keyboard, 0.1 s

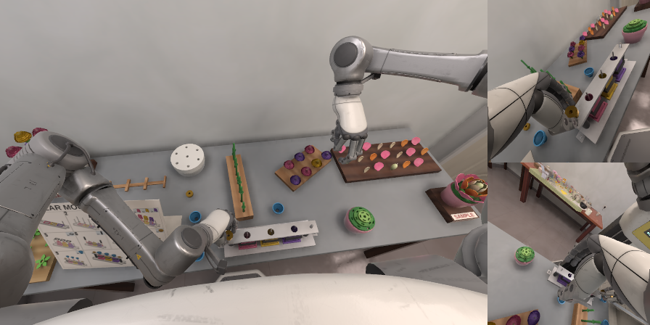R 276 444 356, 0 100 0, 11 0 -99, 58, tips 13 14 134, 26 88 136, 7 88 135, -11 44 71. L -49 647 169, 11 99 -5, -41 0 -91, 23, tips 15 -28 134, 26 -67 136, 7 -68 135, -11 -46 60. Base. Head -6 55. Camera 785, 0 82 57, 100 0 0

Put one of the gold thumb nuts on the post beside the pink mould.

L> d1 f1 w1 x15 thumb -1 -1 -1
